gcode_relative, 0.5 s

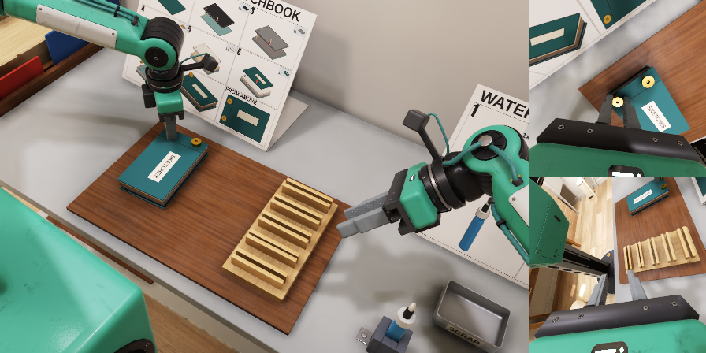R 464 -223 215, -39 62 -68, 91 15 -39, 36. L 568 218 55, 0 0 -100, -64 -77 0, 19. Base. Camera 44 -311 771, 57 32 -76, 56 -83 7

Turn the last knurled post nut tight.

T2 G91 G1 X0.1 Y0.3 Z0.0 A0.0 B0.0 C-3.9 S0.0
